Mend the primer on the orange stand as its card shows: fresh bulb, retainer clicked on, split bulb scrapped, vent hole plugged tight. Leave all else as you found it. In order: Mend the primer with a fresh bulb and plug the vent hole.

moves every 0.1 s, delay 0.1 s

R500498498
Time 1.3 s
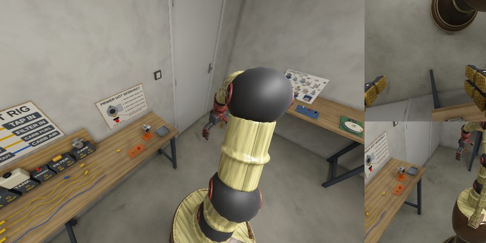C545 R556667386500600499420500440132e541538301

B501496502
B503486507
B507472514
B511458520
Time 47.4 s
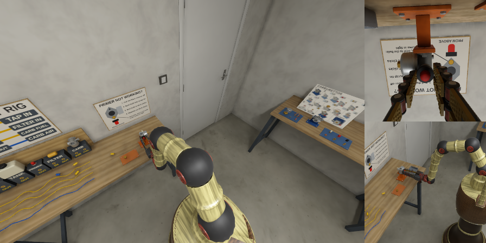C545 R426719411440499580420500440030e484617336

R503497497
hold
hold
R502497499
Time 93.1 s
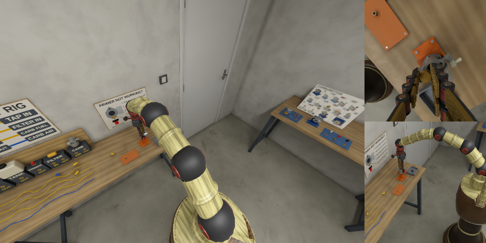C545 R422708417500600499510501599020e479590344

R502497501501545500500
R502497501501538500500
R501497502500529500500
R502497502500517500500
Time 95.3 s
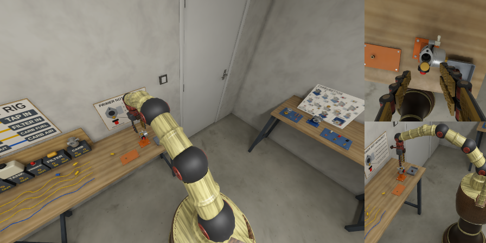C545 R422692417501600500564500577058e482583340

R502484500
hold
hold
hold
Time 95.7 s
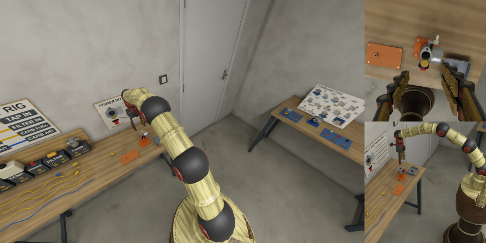C545 R422687417501600499564500577060e483580339

hold
hold
hold
R502498499
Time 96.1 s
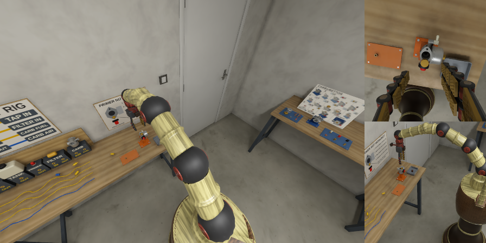C545 R422687417501600499564500577060e483580339

hold
hold
hold
hold
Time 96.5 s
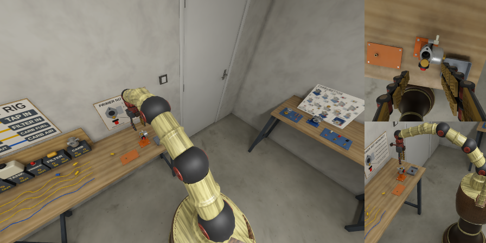C545 R422687417501600499564500577060e483580339

done
